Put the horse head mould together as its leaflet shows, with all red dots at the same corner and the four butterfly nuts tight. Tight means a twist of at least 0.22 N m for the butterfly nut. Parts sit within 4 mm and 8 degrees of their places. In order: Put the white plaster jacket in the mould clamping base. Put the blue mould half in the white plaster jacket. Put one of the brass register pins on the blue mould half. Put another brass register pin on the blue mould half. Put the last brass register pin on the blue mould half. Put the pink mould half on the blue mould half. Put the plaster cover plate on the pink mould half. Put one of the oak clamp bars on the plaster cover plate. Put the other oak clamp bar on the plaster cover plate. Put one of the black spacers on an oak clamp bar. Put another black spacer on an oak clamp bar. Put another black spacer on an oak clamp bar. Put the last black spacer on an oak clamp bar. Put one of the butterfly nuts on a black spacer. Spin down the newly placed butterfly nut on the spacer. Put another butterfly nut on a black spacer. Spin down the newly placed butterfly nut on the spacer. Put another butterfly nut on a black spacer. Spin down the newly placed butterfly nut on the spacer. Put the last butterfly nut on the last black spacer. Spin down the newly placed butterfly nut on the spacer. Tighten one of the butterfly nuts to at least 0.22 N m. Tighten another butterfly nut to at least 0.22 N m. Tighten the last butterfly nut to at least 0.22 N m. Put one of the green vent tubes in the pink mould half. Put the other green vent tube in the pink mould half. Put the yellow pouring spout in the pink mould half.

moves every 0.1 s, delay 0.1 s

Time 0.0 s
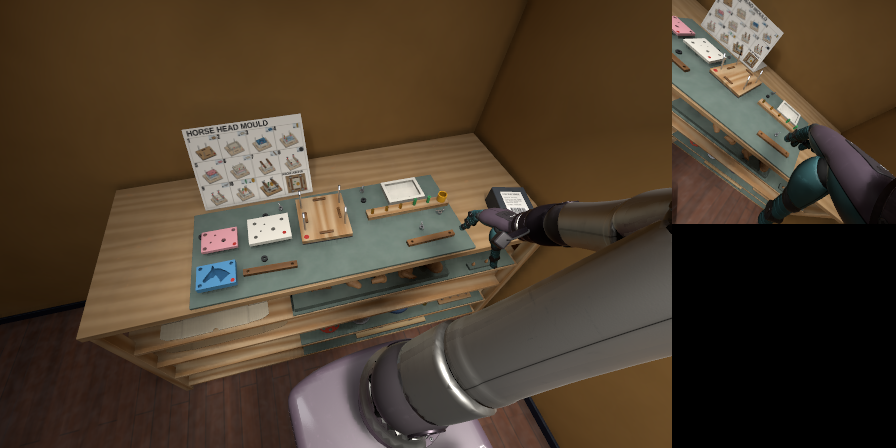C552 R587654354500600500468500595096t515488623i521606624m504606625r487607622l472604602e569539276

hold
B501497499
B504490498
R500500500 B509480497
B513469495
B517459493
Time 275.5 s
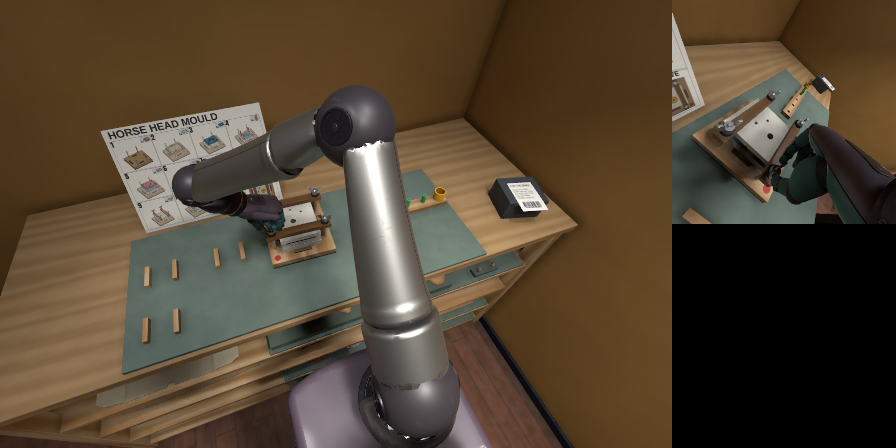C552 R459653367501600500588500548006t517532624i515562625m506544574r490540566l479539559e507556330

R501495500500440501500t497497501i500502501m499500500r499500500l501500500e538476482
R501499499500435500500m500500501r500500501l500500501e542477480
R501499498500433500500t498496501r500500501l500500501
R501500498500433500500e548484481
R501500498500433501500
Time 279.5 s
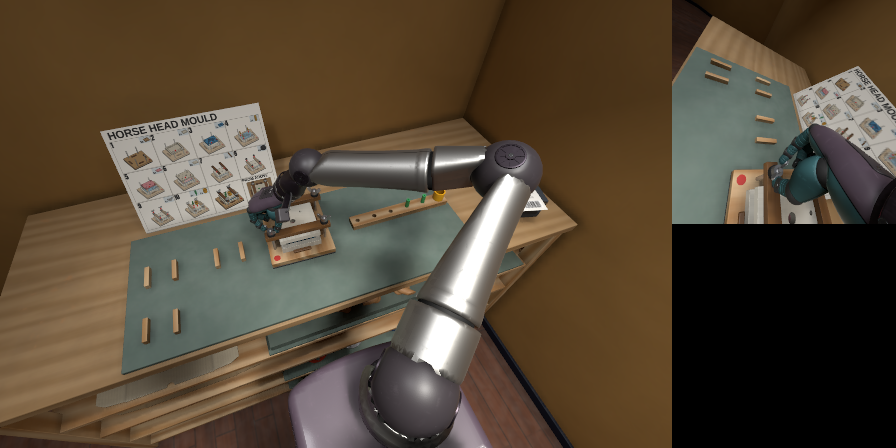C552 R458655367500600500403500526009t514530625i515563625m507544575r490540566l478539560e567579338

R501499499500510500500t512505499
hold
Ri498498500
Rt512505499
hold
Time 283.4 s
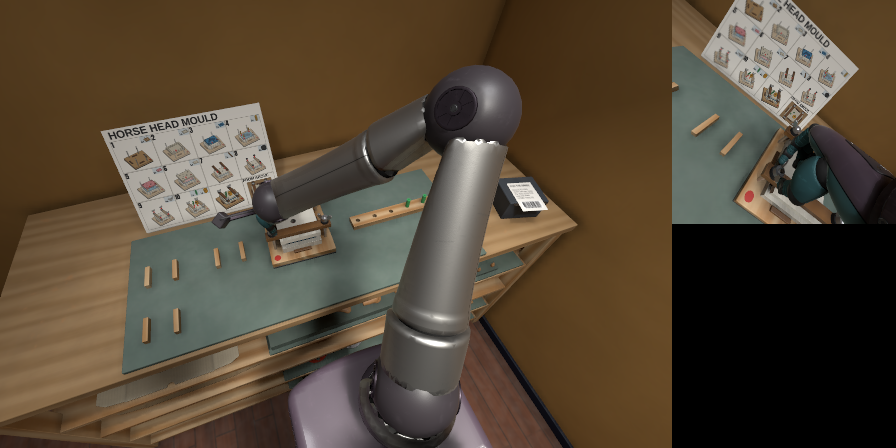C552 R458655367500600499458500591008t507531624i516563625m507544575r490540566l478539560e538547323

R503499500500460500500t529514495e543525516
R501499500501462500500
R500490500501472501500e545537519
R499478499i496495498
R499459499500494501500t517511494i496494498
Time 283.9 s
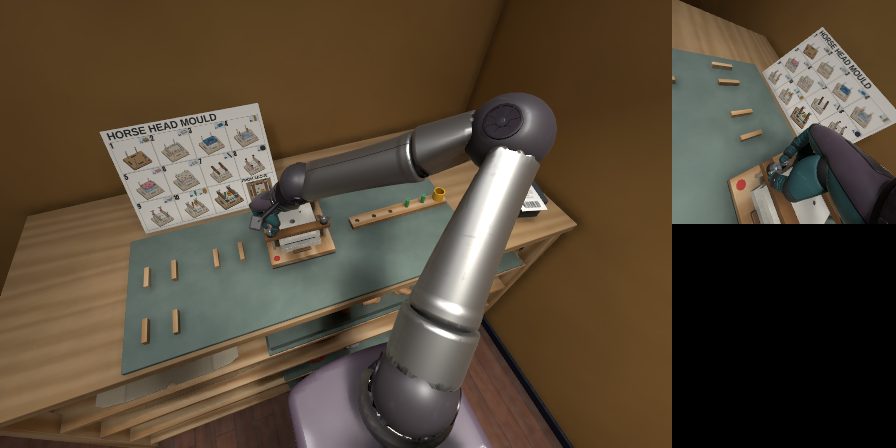C552 R459655367501600500417501556007t523532624i515565626m507544575r490540566l478539560e554558329

R499441500500497501500t514511495
R508445510500487500500t496500500i498498499e533525503
R519462524500473500500t483491505i499502500
R528485536499461500500t481489505
R533503542499455501500t486492503
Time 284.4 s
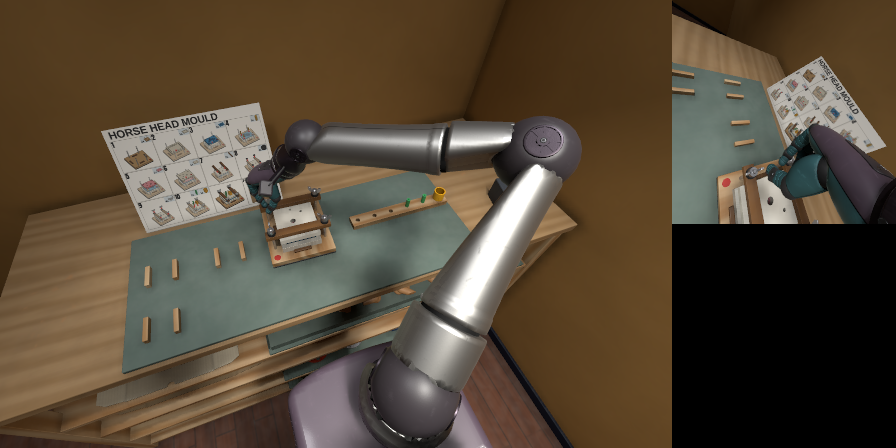C552 R463635374501600501405501532003t523535624i515562625m507544575r490540566l478539560e570573333

R533514542499453501500t492496501i500501501e505582536
R533519541500453501500e489569533
R532520541500452500500e473553531
R532521541500453500500e462540529
R529519537500456500500e456527526
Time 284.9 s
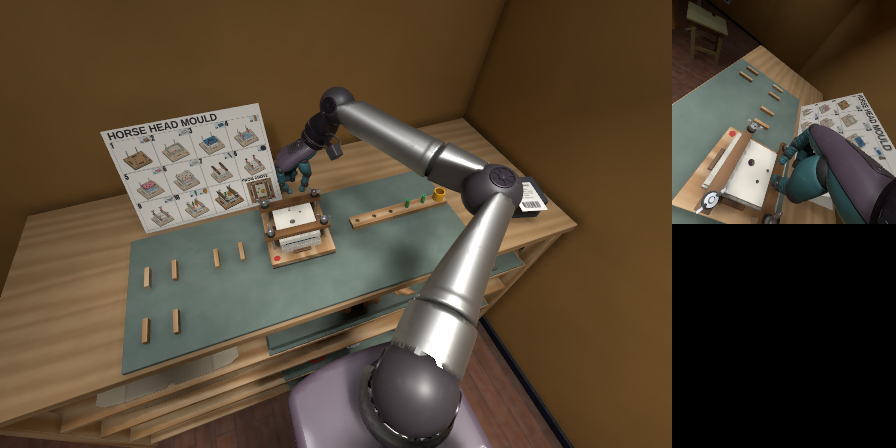C552 R475642390500600500404500472007t515531625i515563626m507544575r490540566l478539560e569598344

R526518532500462500500e454518523
R519517523500471499500
R513517516501481499500
R507513508501490499500
hold
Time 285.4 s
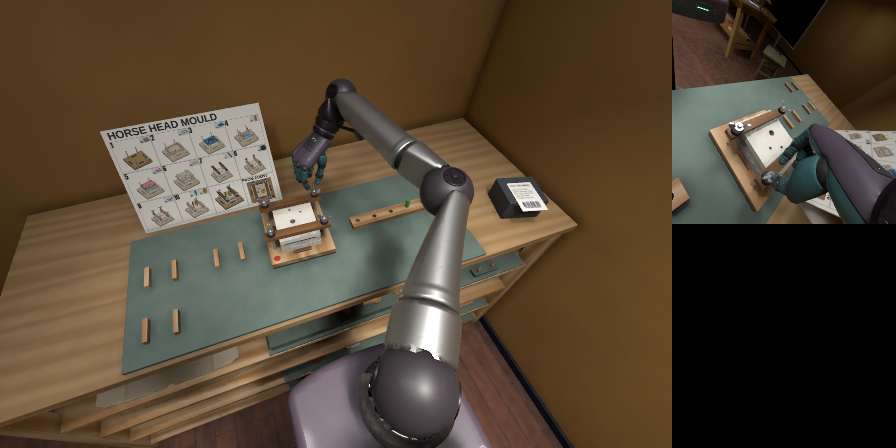C552 R485650402499600499426499432007t515531625i515563626m507544575r490540566l478539560e554607352

hold
hold
hold
R499507500
R499514500500503499500
R500514500500521499500
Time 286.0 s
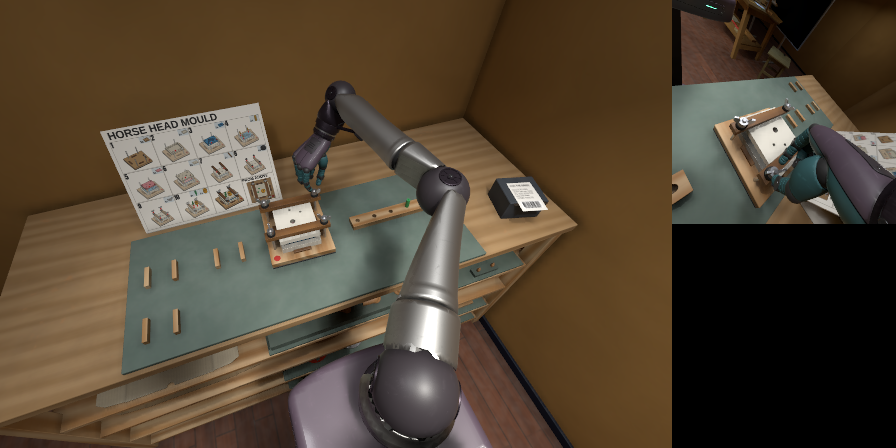C552 R485652403500600500428500431007t515531625i515563626m507544575r490540566l478539560e552608352

R500508499501542499500e546502482
R501501499501559500500e561496473
R501499498501565501500
R500498499501566502500
R500498499501565502500i500499499e537457468
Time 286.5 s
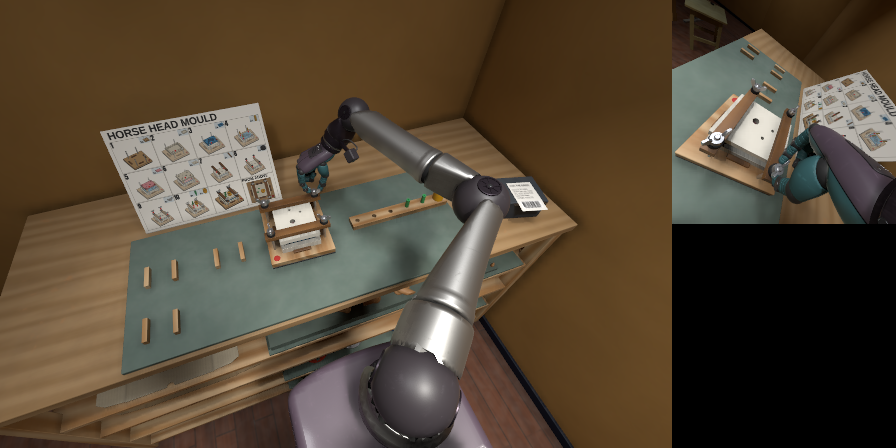C552 R485655403502600500401502490008t514530625i516563626m507544575r490540566l478539560e568607346

R500498499501561502500i499499499
R500498499501556501500t502501499
R500498499501551501500e482425480
R500499499501548501500t503502499
R500499499501547501500e445420482
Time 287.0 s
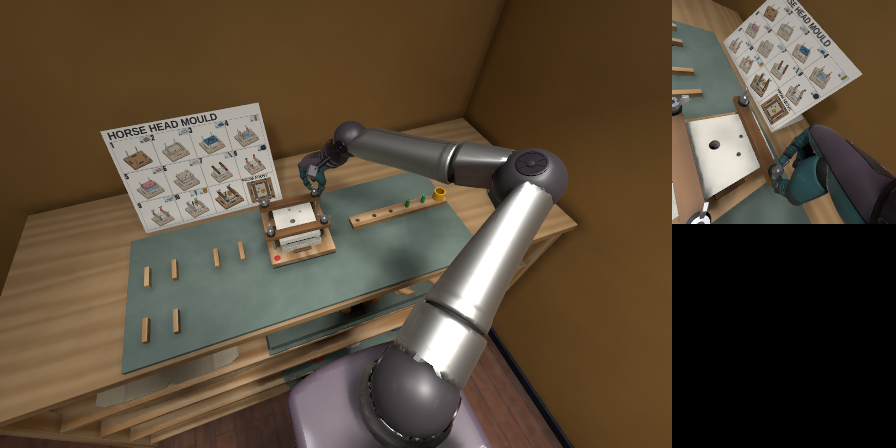C552 R485655403501600499426501567009t513529624i515563625m507544575r490540566l478539560e575583335

R500499499500548500500t504503500e421417479
R501498499500550500500t505503500e407426477
R501497500501553500500t506503500
R502497500502558500500t507503500
R502497500502563500500
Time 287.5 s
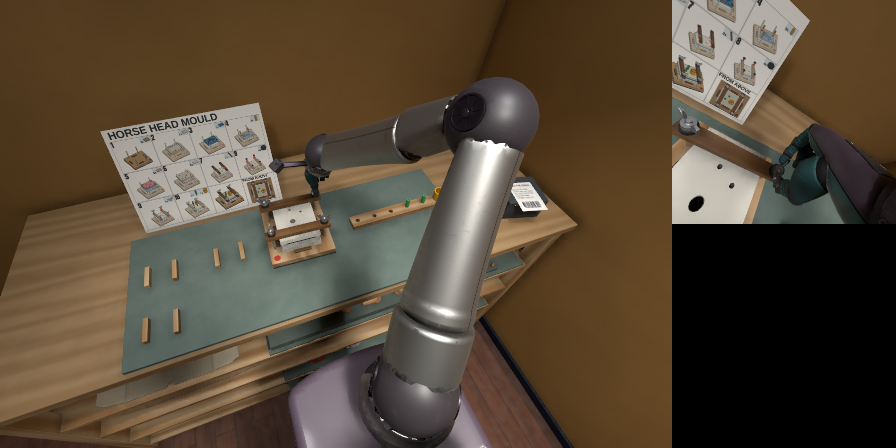C552 R485655403500600499488501599009t512530624i515563625m507544575r490540566l478539560e546552327

R502497500501566500500t508503500e450507514
R501498499501566500500t509504499
R501498498500550499500t509505499
R501498498500529499500t510506499
Ri498499499
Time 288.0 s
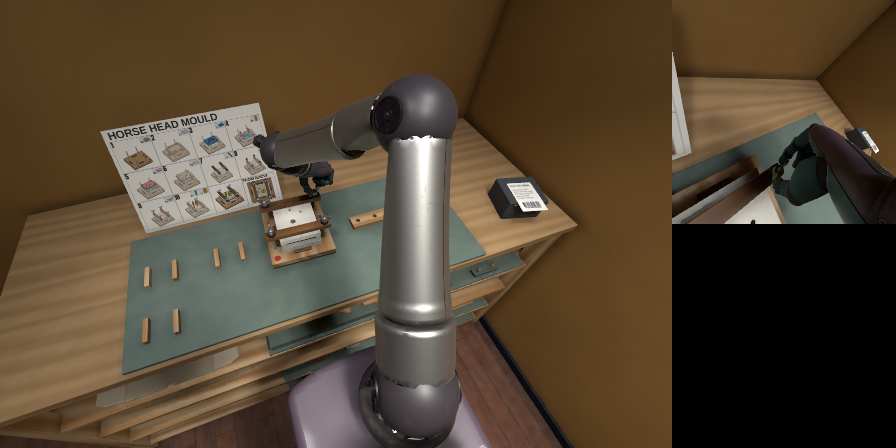C552 R485655403500600500567500575009t512529624i516563626m507544575r490540566l478539560e525553330

Rt511506499
Rt512506499
hold
Rt512506499
hold
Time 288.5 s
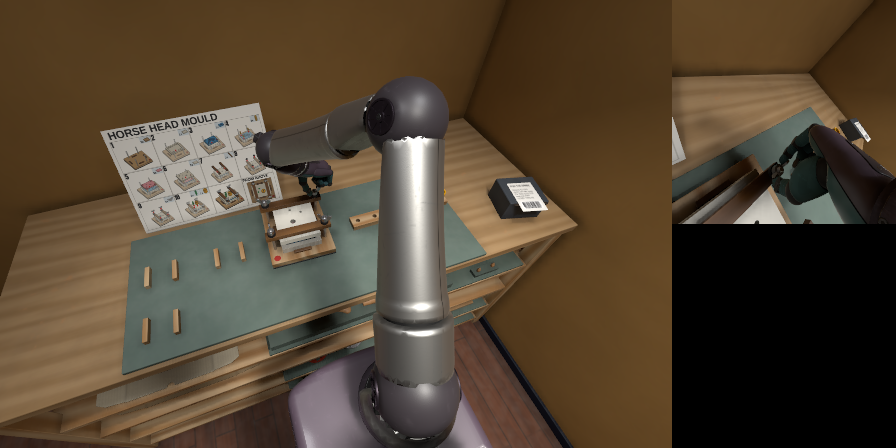C552 R485655403500600500570500571009t513530624i515564625m507544575r490540566l478539560e523554331

R501498499500504500500
R502498499500513500500t512507499i499497500
R502499500500522500500i498497500e489513510
R502499500500528500500t512507498
R502499499500527500500
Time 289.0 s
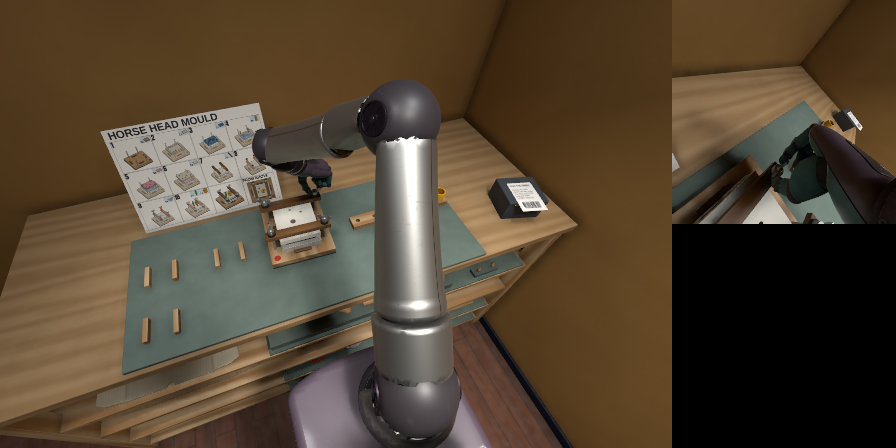C552 R485655403500600500580500560009t514529625i515563626m507544575r490540566l478539560e521556333

R501499499500518499500
Rt513508498
R501499499500504500500t513509498
hold
Rt514509497
